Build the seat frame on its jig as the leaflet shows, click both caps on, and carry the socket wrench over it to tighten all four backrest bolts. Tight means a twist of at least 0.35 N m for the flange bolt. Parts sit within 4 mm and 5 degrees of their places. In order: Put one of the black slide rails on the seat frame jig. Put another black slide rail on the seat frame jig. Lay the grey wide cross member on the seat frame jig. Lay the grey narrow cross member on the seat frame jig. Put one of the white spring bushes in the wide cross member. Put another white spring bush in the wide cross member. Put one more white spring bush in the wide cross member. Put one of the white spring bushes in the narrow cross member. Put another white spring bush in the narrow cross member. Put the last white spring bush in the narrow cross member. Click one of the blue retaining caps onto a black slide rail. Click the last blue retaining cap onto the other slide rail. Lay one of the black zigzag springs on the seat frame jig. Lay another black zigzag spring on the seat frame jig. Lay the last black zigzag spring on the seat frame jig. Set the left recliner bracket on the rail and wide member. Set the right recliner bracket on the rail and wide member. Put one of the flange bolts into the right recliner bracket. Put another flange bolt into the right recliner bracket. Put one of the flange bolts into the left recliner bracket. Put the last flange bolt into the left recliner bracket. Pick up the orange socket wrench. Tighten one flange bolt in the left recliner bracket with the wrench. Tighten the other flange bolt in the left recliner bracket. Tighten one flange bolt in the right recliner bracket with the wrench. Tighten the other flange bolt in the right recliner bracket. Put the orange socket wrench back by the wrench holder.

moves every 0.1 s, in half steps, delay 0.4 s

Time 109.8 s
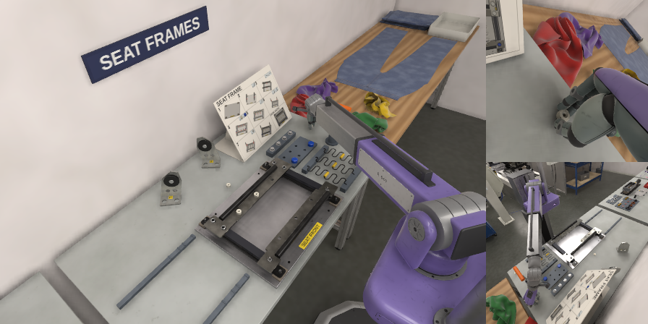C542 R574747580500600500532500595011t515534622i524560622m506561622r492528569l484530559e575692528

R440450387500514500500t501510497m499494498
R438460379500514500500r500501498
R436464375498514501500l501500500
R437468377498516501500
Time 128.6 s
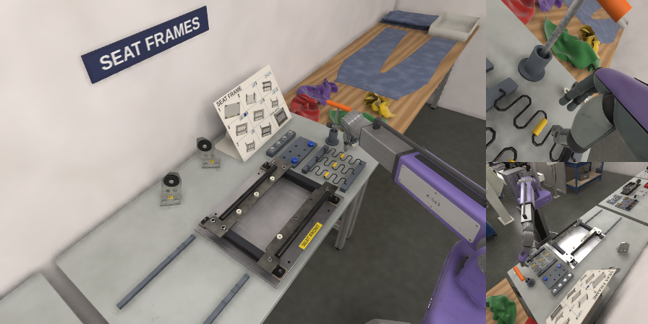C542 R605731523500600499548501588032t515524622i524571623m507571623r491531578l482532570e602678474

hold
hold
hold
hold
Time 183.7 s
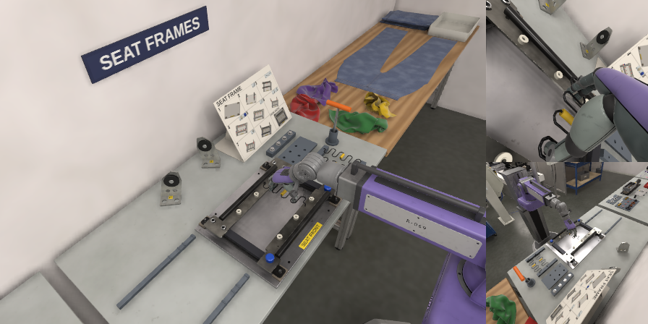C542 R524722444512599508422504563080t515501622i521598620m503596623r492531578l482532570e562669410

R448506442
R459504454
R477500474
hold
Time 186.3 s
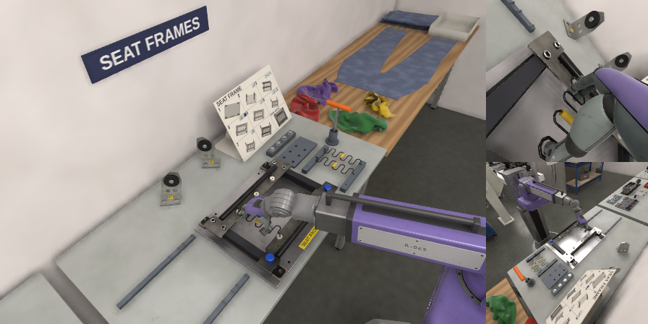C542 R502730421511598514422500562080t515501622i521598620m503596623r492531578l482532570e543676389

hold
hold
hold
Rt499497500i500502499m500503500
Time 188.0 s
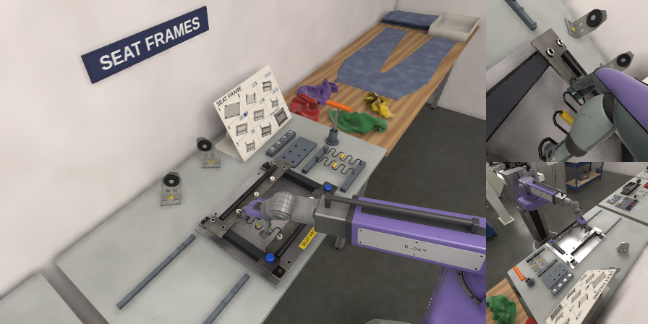C542 R502733421510598514422500562083t514500621i521599620m503598623r492531578l482532570e543679389

R501494502495500496500
R501492502494500494500
R501490502494500494500i500499500
R501490502t499500500
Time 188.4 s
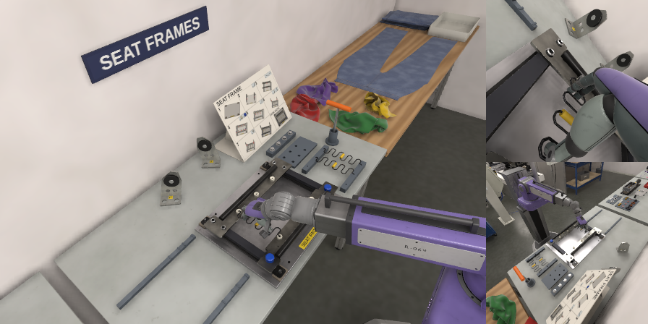C542 R502733421511598514422500562083t515501621i521599620m503598623r492531578l482532570e543679389

R503492501499500498500
Ri500499500
R502498499t499499500
Ri500499500
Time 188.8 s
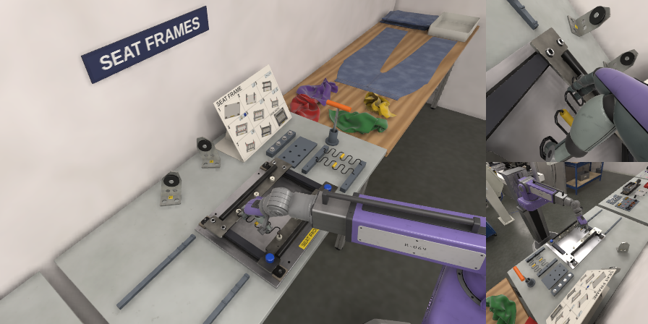C542 R502732421514598511422504562083t515501621i521600619m503598623r492531578l482532570e542677391

hold
Ri500499500
hold
Ri500499500
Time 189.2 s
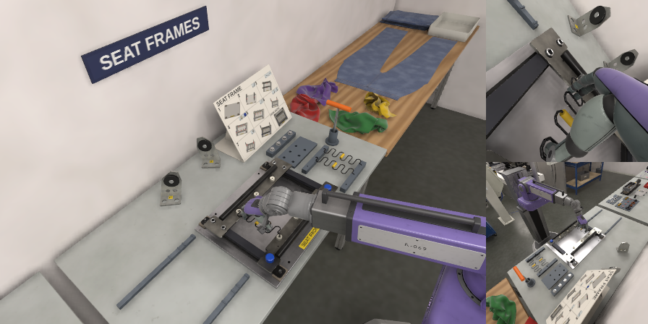C542 R502731421515598510422505562083t514500621i521598619m503598623r492531578l482532570e541676391

Rt500499500
Ri500499500
hold
Rm500501499
Ri500499500
Rt499499500
hold
Ri500499501
Rm500502500
Rm500501500
R503502501501500502500t500499500
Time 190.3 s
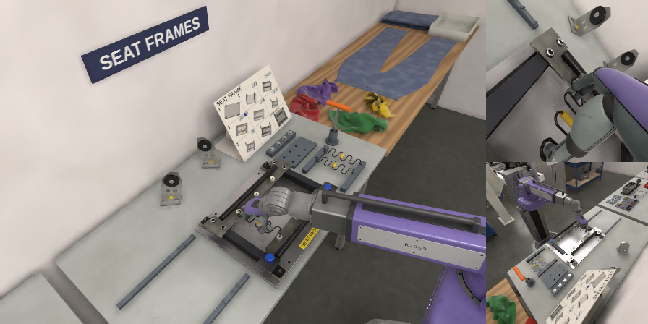C542 R502731421515598510422505562082t514499621i521596619m503598622r492531578l482532570e541676391

R503504501502500504500
R504506500504500503500
R504508500504500503500
hold
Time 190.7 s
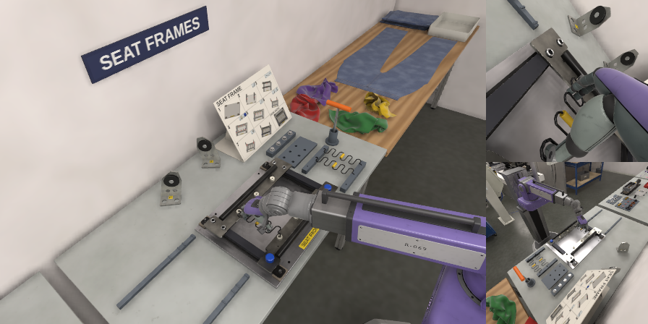C542 R502731421515598510422505562082t513499621i521596620m503598623r492531578l482532570e541676391

R503502501501500502500i500501500
Ri499500500
Rt499499500m500501500
hold
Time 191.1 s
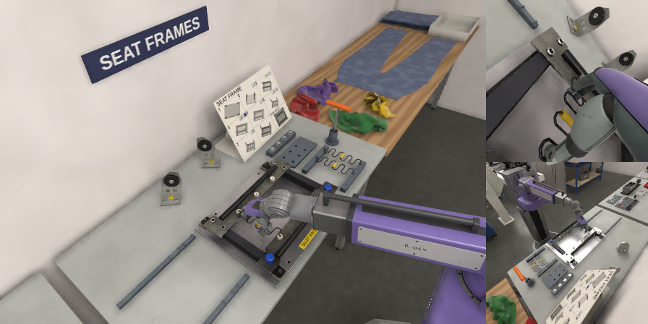C542 R502733421513598512422502562083t514499622i521596620m503598623r492531578l482532570e542678390

Rt501501500i501499500m502501500
hold
hold
Rt501501500i501499500
Rm500501500
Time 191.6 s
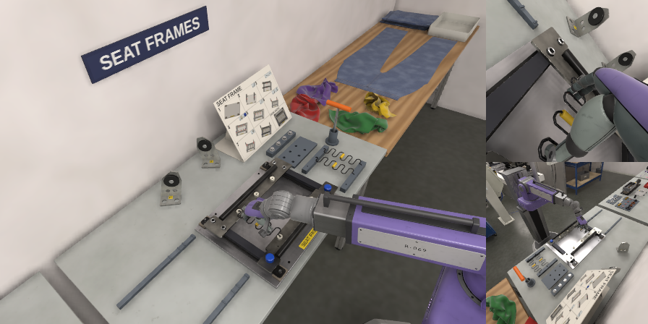C542 R502733421512598513422502562083t513499622i520597620m503597623r492531578l482532570e543678390

Rt502501500m499501500
hold
hold
hold
hold
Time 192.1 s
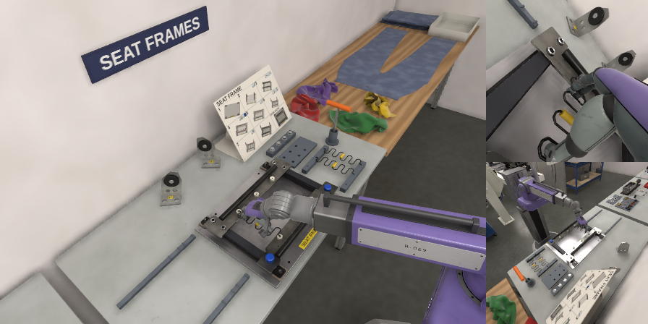C542 R502733421512598513422502562082t514500622i521596620m505598623r492531578l482532570e543678390

R500496500499500498500
R498492501495500496500
R498490501494500494500
R501488502495500496500
R503492501498500496500
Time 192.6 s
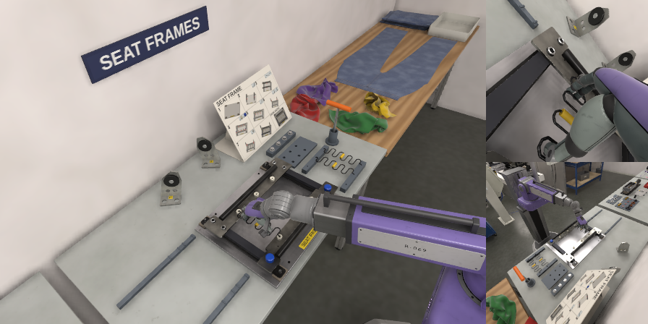C542 R502733421512598513422502562082t515500622i522597620m504598623r492531578l482532570e543678390

R503494501
hold
hold
hold
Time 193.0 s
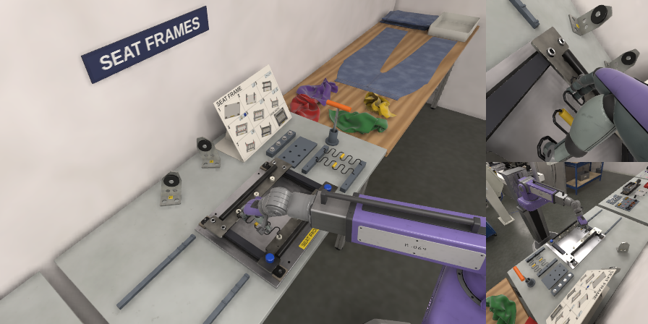C542 R502732421515598510422506562082t516500622i522597620m504598623r492531578l482532570e541676391

hold
hold
hold
hold
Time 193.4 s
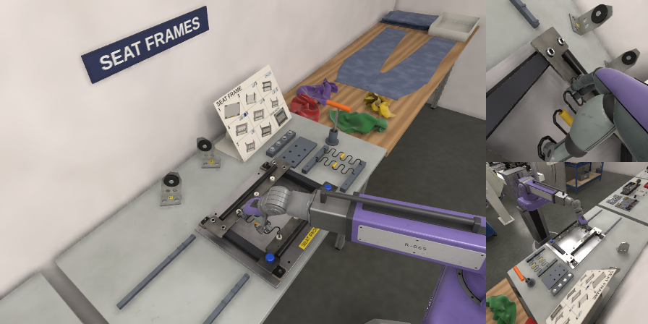C542 R502731421516598510422507562082t516500622i522597620m504598623r492531578l482532570e540676391

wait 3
R503502501501500502500
R503506501502500504500
R504508500503500505500
R504508500503500505500
hold
hold
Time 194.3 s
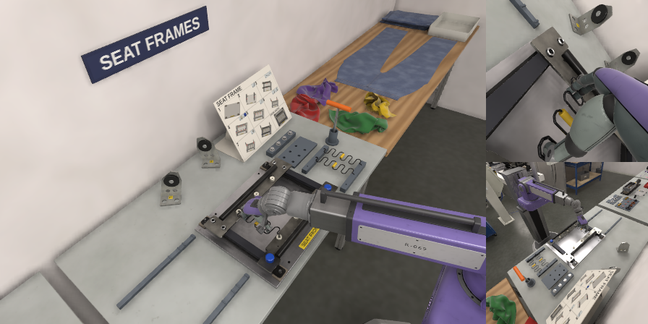C542 R502731421516598510422507562082t516500622i522597620m504598623r492531578l482532570e540676391

hold
Rm500501500
Rt499501500i499499500
hold
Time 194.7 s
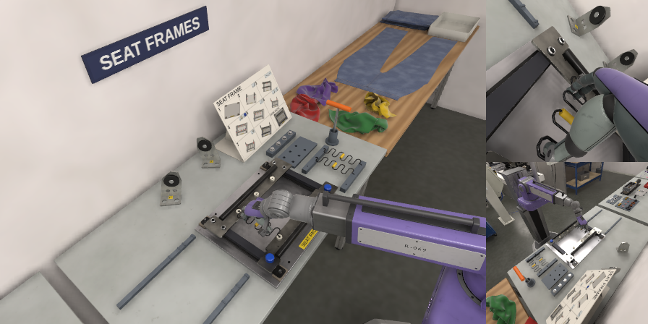C542 R502733421513598512422503562082t516500622i522597620m504598623r492531578l482532570e542678390

Rt499502500
Rm500502500
hold
hold
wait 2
